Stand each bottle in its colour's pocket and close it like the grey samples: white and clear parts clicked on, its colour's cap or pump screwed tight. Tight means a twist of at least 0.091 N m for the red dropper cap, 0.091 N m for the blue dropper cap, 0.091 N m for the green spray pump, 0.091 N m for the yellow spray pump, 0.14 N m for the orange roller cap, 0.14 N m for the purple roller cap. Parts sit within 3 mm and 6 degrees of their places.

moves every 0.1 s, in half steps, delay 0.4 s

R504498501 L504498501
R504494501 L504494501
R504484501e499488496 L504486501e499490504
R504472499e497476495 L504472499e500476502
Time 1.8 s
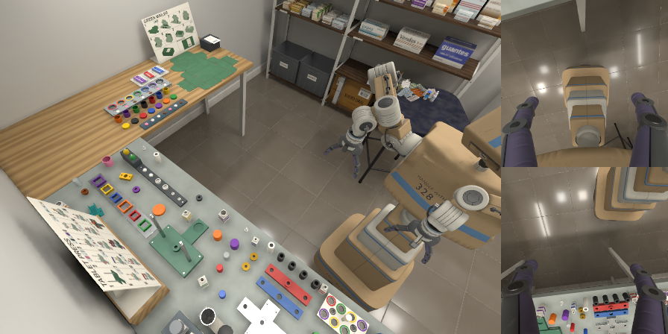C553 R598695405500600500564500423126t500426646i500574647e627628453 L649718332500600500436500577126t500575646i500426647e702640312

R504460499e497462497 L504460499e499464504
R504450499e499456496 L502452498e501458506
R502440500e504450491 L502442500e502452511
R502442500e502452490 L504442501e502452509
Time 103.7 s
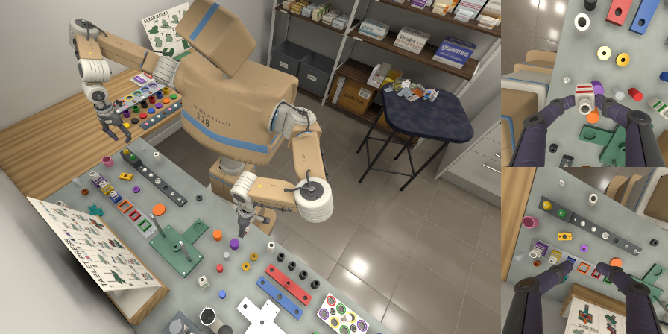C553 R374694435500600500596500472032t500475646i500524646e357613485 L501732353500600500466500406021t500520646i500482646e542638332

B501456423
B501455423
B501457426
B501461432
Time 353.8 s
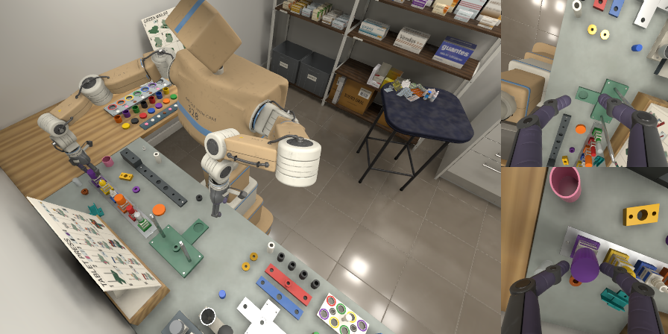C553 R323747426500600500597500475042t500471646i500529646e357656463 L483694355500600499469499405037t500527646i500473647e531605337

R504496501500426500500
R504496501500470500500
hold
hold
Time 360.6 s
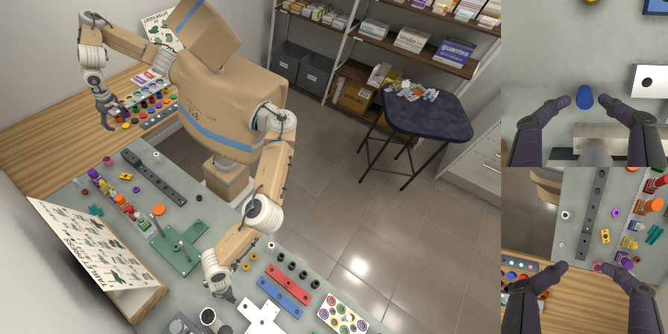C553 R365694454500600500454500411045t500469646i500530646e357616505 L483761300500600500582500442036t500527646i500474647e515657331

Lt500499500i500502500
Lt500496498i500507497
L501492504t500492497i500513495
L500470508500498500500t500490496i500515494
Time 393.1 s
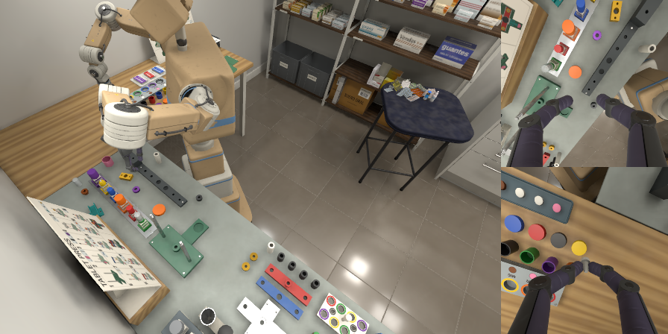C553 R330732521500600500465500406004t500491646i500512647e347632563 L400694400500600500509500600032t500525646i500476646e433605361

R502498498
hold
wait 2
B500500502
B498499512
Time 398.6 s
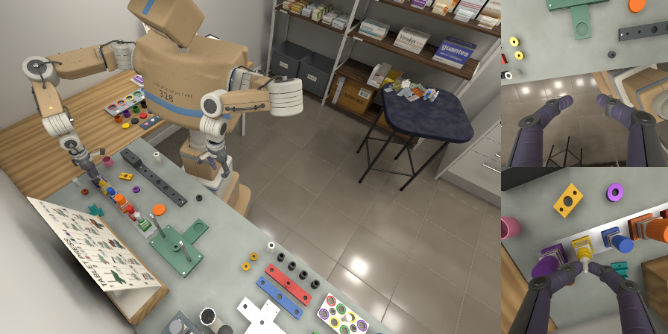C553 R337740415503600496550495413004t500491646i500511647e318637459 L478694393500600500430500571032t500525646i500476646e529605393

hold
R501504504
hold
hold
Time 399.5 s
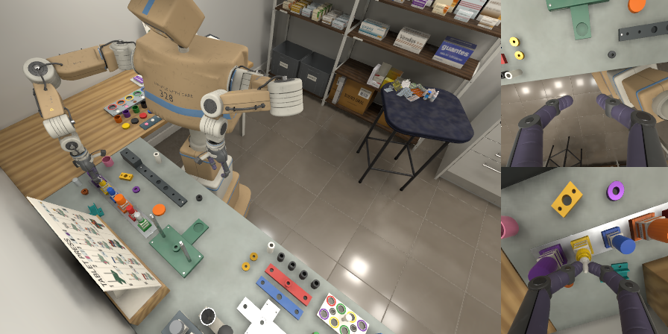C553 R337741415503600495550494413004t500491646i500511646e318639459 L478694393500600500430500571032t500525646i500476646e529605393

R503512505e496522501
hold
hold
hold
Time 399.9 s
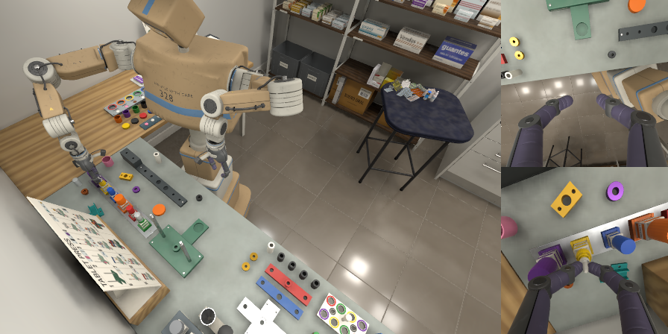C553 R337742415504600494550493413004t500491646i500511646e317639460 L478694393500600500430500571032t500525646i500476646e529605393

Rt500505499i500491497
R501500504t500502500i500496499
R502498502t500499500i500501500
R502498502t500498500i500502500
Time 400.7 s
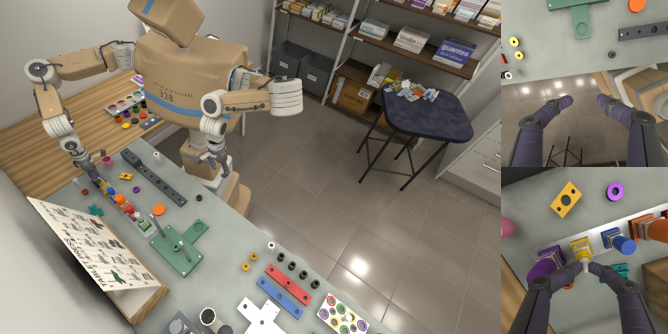C553 R337742415505600494550492414007t500489646i500512646e317641461 L478694393500600500430500571032t500525646i500476646e529605393

R470470506500502500500t500495500i500505500
R437494509502510500500t500491500i500509500
R410512511504520501500i500509500
R394528518507534504500
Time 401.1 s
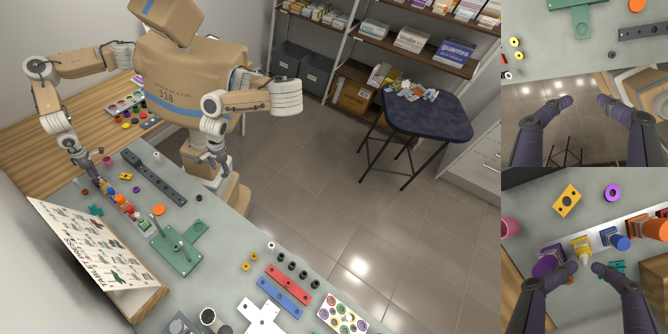C553 R337737415505600494550492413019t500482646i500517646e316639462 L478694393500600500430500571032t500525646i500476646e529605393

R392538524507544504500
R399550531507548506500
R409556531507544506500
R438554523503528505500
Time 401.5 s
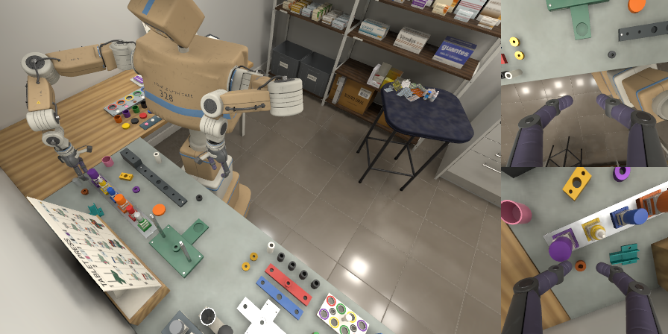C553 R322737417504600495541494409035t500473646i500525646e314638466 L478694393500600500430500571032t500525646i500476646e529605393

R466546513501512504500
R490526506
R500508502500500502500
hold
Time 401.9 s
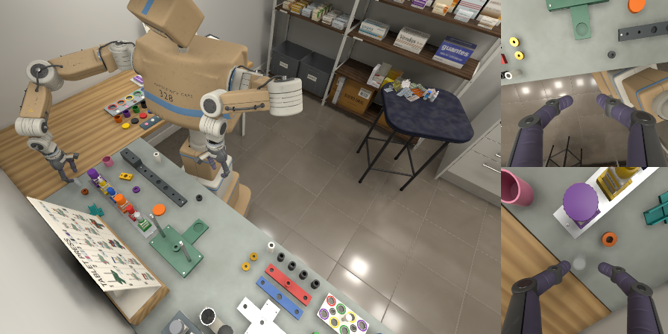C553 R302748422501600500511500401038t500472646i500527646e313645467 L478694393500600500430500571032t500525646i500476646e529605393

R503496503
R503498503
R504512501
R504528501
R504534501
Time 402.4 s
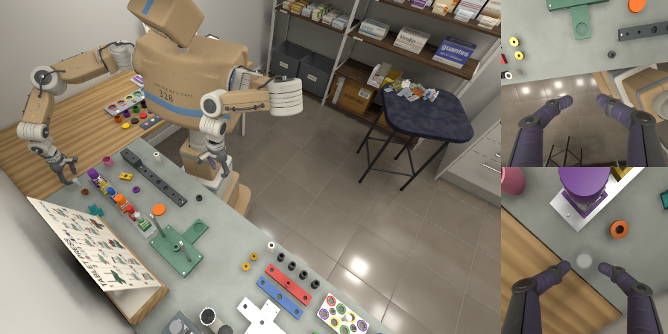C553 R299753423500600500508500400038t500472646i500527646e314650465 L478694393500600500430500571032t500525646i500476646e529605393

R504528501t500505500i500495500
R502516502
R502506502t500505500
Rt500505500i500495500
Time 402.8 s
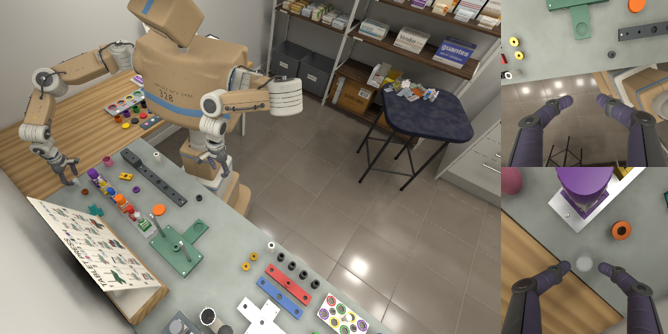C553 R299756423500600500508500400038t500472646i500527646e315652464 L478694393500600500430500571032t500525646i500476646e529605393

Rt500505500i500495500
Rt500505500i500495500
Rt500502499i500498499
Rt500505498i500492497
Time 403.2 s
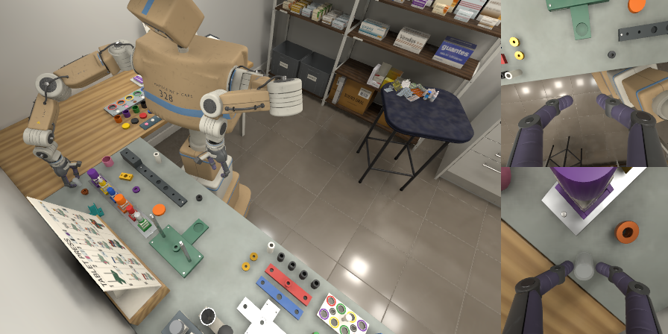C553 R299761423500600500508500400029t500477646i500523646e317656463 L478694393500600500430500571032t500525646i500476646e529605393

R503492503t500508496i500487495
R506474501t500510497i500485495
R513452499
R532428493t500509497
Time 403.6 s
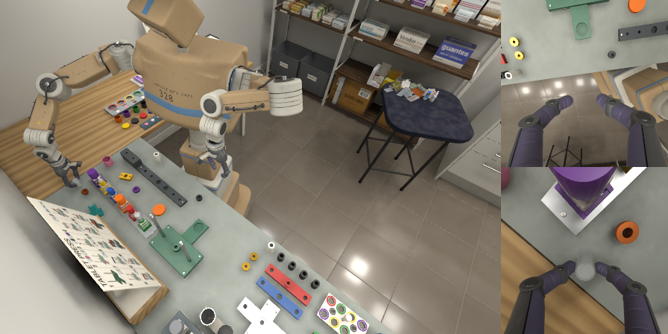C553 R299761423500600500509500400024t500480646i500521647e317656463 L478694393500600500430500571032t500525646i500476646e529605393

R556414486
R574408479
R585410478
R597420476e513454476
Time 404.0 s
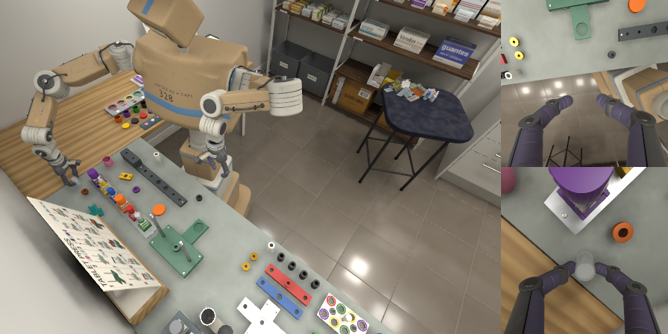C553 R300756423500600500509500400022t500481646i500519646e315652465 L478694393500600500430500571032t500525646i500476646e529605393

R605434480
R601450485
R590466491
R564492498
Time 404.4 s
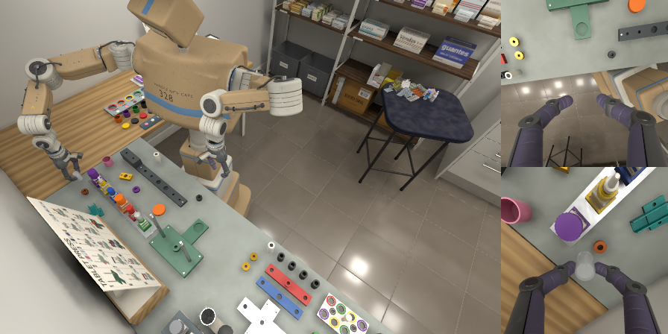C553 R313739419499600499509499400022t500481646i500519646e313643466 L478694393500600500430500571032t500525646i500476646e529605393

R537510500
R518512500
hold
hold
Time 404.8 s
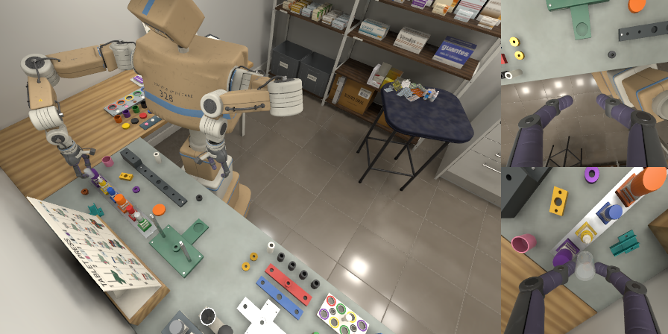C553 R334729415499600500508500400022t500481646i500519646e317637460 L478694393500600500430500571032t500525646i500476646e529605393

R499496504
R499498504
R499510504
R499524504
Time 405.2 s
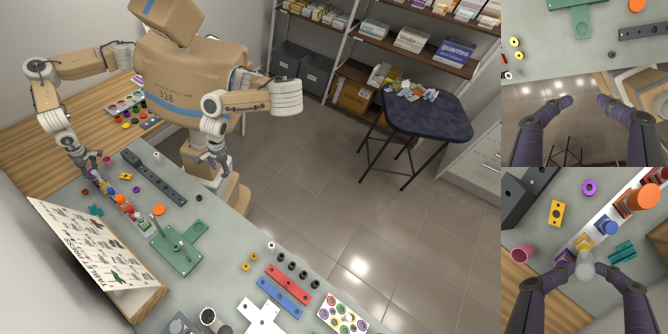C553 R338731414500600500508500400022t500481646i500519646e318638459 L478694393500600500430500571032t500525646i500476646e529605393

R499534504
R502538502
R502536502
R502528502
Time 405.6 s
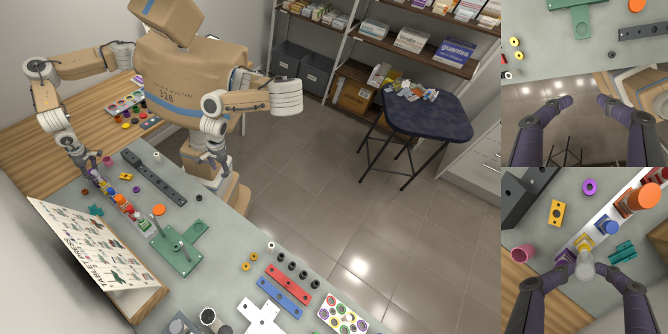C553 R337731415500600500508500400022t500481646i500519646e318639459 L478694393500600500430500571032t500525646i500476646e529605393

R501516504
hold
hold
hold
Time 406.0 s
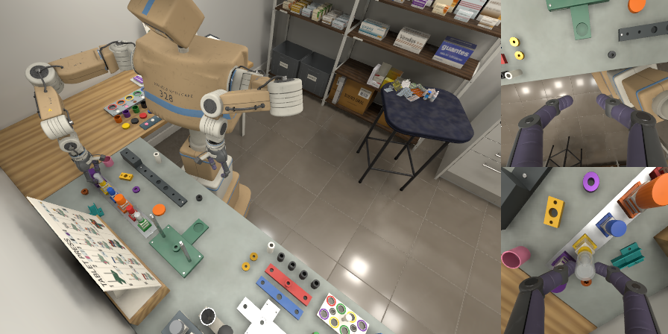C553 R337739415500600500508500400022t500481646i500519646e319643458 L478694393500600500430500571032t500525646i500476646e529605393

Rt500511496i500483494
Rt500518492i500473488
R502498500t500520491i500470486
Rt500521491i500470486
R502500502
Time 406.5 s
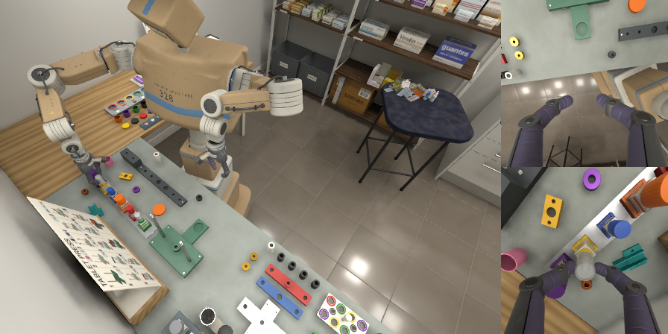C553 R337742415500600500508500400022t500481646i500519646e319645458 L478694393500600500430500571032t500525646i500476646e529605393

R502502502
R502508502
R503512503
R502514502
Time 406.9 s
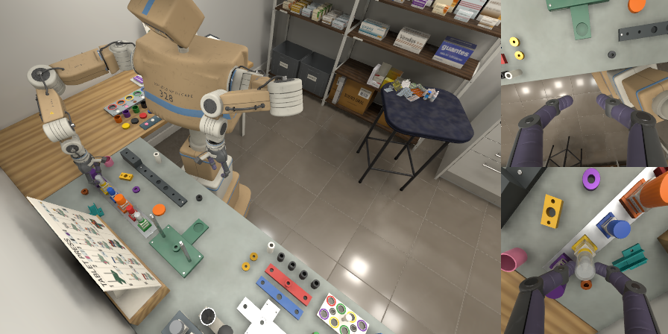C553 R337742415500600500508500400020t500482645i500519646e319645458 L478694393500600500430500571032t500525646i500476646e529605393

R502514502
hold
hold
R503510505
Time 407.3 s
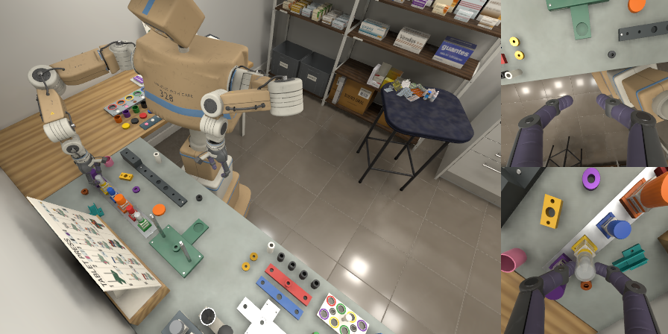C553 R337742415500600500508500400020t500482645i500518645e319645457 L478694393500600500430500571032t500525646i500476646e529605393

hold
R503510505
R503512505
R503514505
R503516505
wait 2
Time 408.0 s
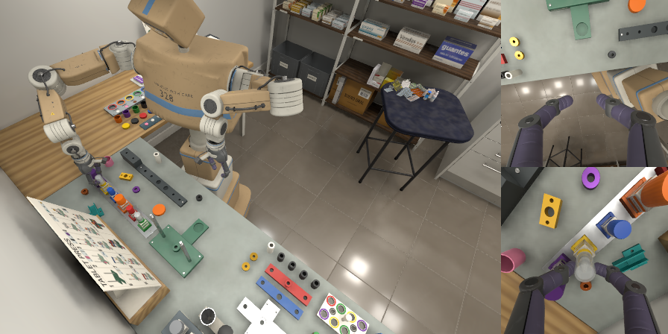C553 R337743415500600500508500400019t500482645i500518645e319646457 L478694393500600500430500571032t500525646i500476646e529605393

hold
R503504505t500511496i500485495
R501498504t500499500i500499500
R502498502t500498500i500502500
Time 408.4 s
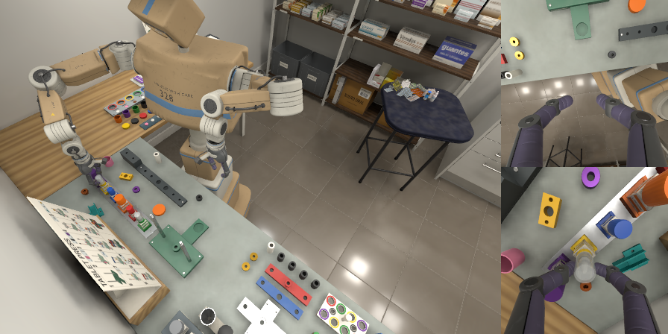C553 R337744415500600500508500400019t500482645i500518645e319646457 L478694393500600500430500571032t500525646i500476646e529605393

R502496502t500496500i500504500
R503480505t500497500e501486496
R501460504e498472500
R502452502t500497500
R502456500i500502501
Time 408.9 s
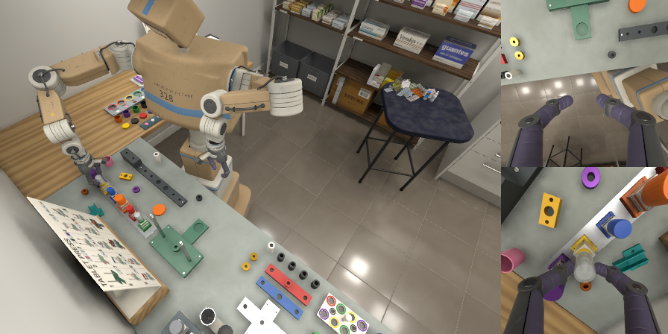C553 R337743414500600500509500400023t500480646i500520645e319646457 L478694393500600500430500571032t500525646i500476646e529605393

R502472502i500502501
Rt500499500i500502501
Ri500502501
hold
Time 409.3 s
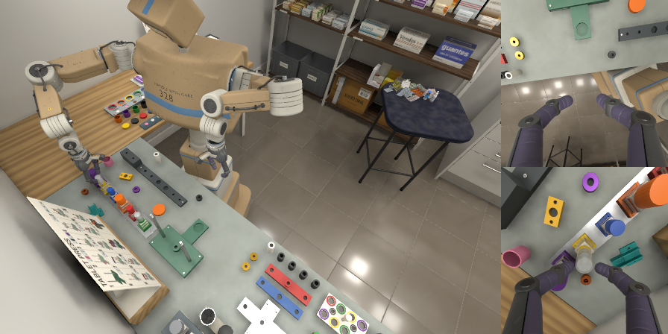C553 R337736415500600500508500400029t500477646i500522645e318641458 L478694393500600500430500571032t500525646i500476646e529605393

hold
R504498501
Rt500504501i500495500
hold
Rt500504500i500494500
Rt500506500i500494500
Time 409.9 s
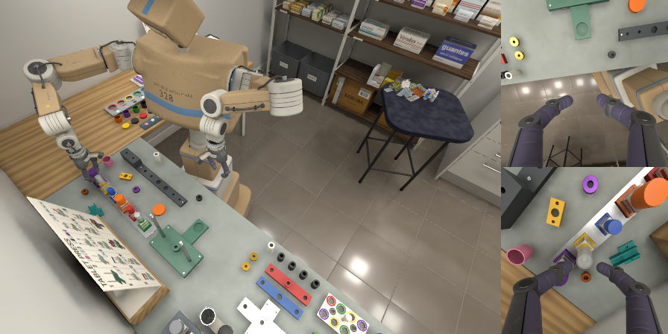C553 R337734415500600500508500400033t500475646i500525647e318640458 L478694393500600500430500571032t500525646i500476646e529605393

Rt500506500i500495500
Ri500494500
Rt500506500i500494500
Rt500506500i500494500
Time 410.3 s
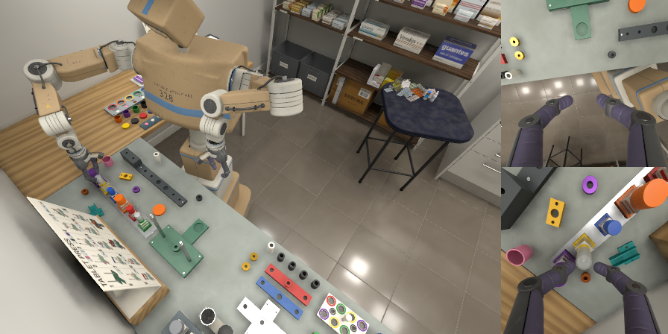C553 R337734415500600500508500400024t500479646i500520647e318640458 L478694393500600500430500571032t500525646i500476646e529605393

Rt500506500i500494500
Rt500506500i500494500
Rt500506500i500494500
Rt500503499i500496499
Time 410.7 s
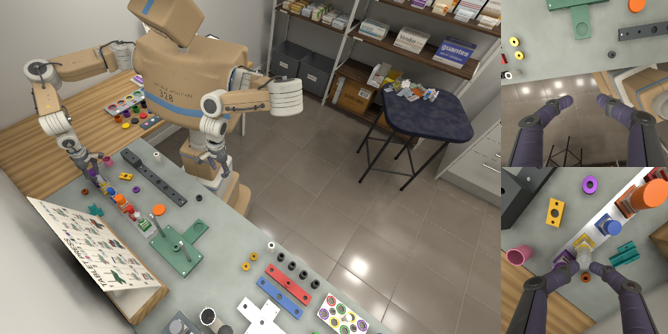C553 R337734415500600500508500400009t500487646i500512647e318640458 L478694393500600500430500571032t500525646i500476646e529605393

Rt500509496i500487494
Rt500510495i500485493
Rt500504499i500494498
hold
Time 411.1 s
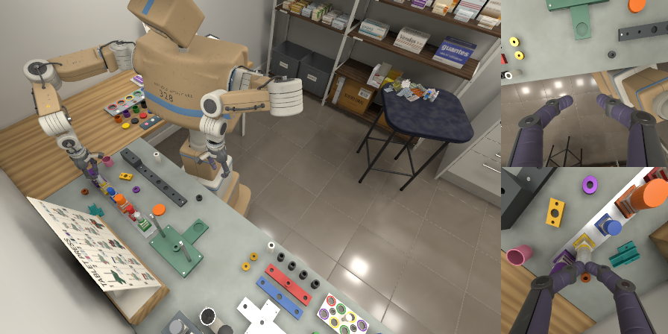C553 R337734415500600500508500400000t500494646i500507647e318640458 L478694393500600500430500571032t500525646i500476646e529605393

Rt500503499i500495498
Rt500503498
R502502502
R502506502
R502510502
R502510502i500495498
R502514502t500510495i500486493
R502516502t500517491i500476486
R502520502t500519490i500473484
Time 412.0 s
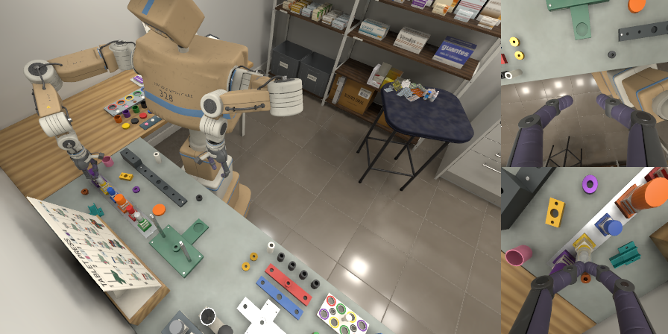C553 R337735415500600500508500400000t500493646i500506647e318640458 L478694393500600500430500571032t500525646i500476646e529605393

R502522502i500473484
R500498502t500518491
hold
hold
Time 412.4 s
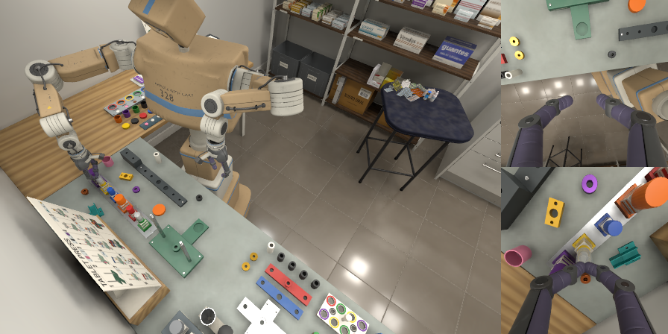C553 R337736414500600500508500400000t500495644i500505646e319641458 L478694393500600500430500571032t500525646i500476646e529605392

hold
R503498505
hold
hold
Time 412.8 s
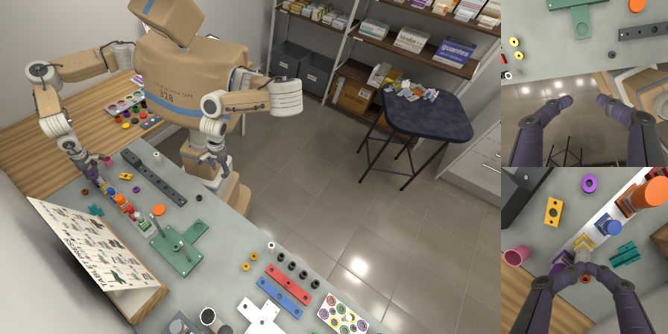C553 R337736414500600500508500400000t500495645i500505646e319641458 L478694393500600500430500571032t500525646i500476646e529605393

R502494502
R502486502t500513493i500478488
R503468505t500502498i500493496
R506448511t500493501i500505500
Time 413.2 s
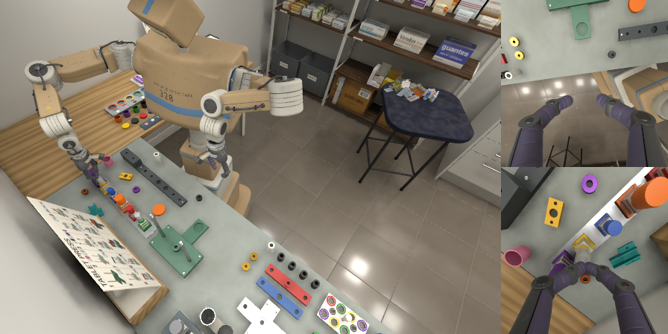C553 R337736414500600500508500400000t500495645i500506646e319641458 L478694393500600500430500571032t500525646i500476646e529605393

R516426530t500480501i500519501e492444519
R528408551500498500500t500476501i500524501e492420529
R535400567e496410538
R538398572i500512500e496418544
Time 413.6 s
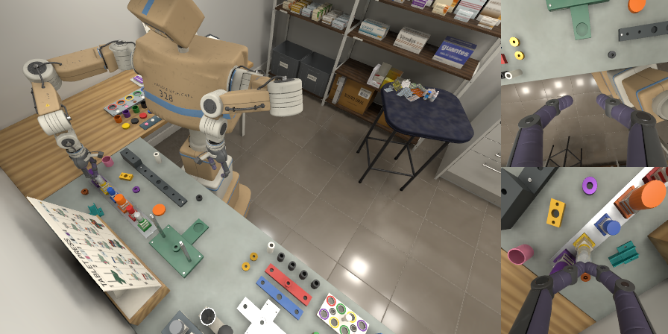C553 R338732415500600500509500400000t500494645i500506646e318640458 L478694393500600500430500571032t500525646i500476646e529605393

R536400571e502424546
R535400567502498498500e506426548
R525422553e508444539
R520442539e508460528
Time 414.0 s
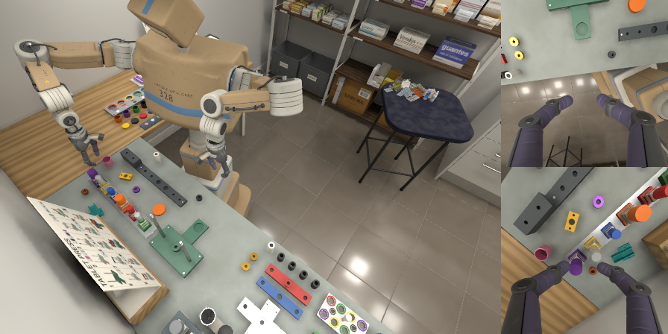C553 R343714425500600499509499400041t500470646i500527647e316625465 L478694393500600500430500571032t500525646i500476646e529605393

R512470521e508476512
R507488508502500500500e506490499
R502496502
hold
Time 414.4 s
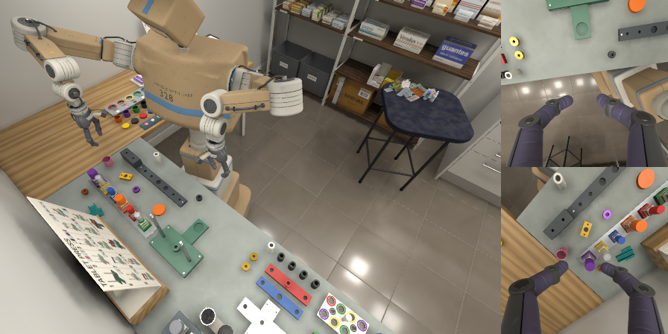C553 R349695437500600499510499401045t500469646i500531647e316609477 L478694393500600500430500571032t500525646i500476646e529605392

hold
hold
hold
hold
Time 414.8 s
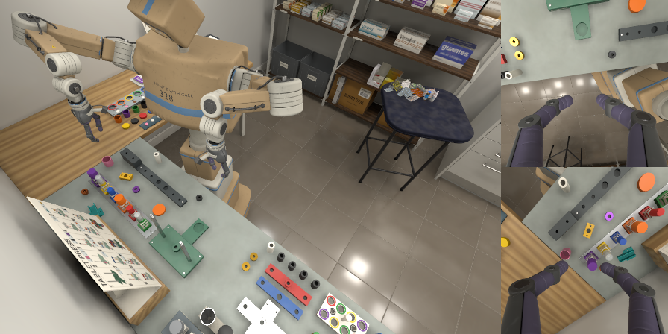C553 R350694438500600500510500401045t500469646i500531647e317608478 L478694393500600500430500571032t500525646i500476646e529605393

hold
hold
hold
hold
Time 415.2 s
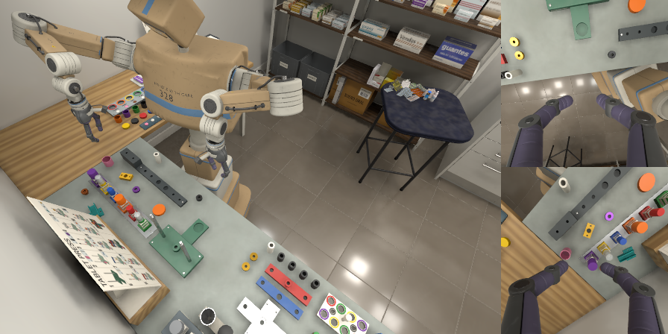C553 R350694438500600500510500401045t500469646i500531647e317608478 L478694393500600500430500571032t500525646i500476646e529605393

hold
hold
hold
hold
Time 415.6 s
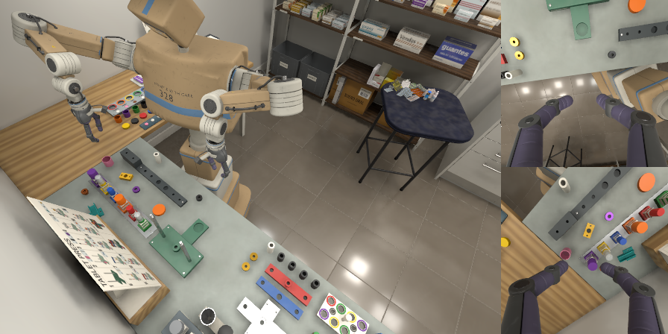C553 R350694438500600500510500401045t500469646i500531647e317608478 L478694393500600500430500571032t500525646i500476646e529605393

done
